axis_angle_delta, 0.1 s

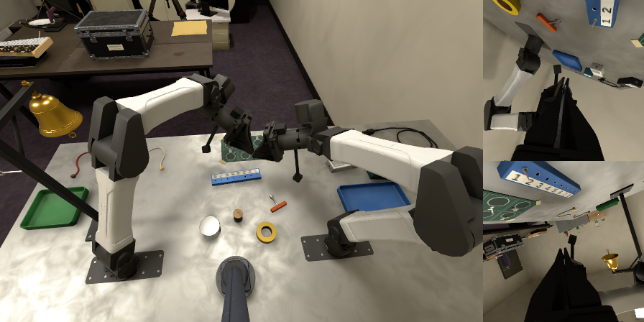R 316 -90 927, 28 87 -40, -92 37 16, 4. L 327 -71 941, -45 -77 -45, 89 -39 -22, 6. Camera -86 -7 1437, 60 -6 -80, -9 -100 0

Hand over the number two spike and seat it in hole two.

right position: 0.0 0.0 0.0; gripper: 1.2
left rotation: -0.41 -0.65 -0.64 0.1; gripper: 0.5
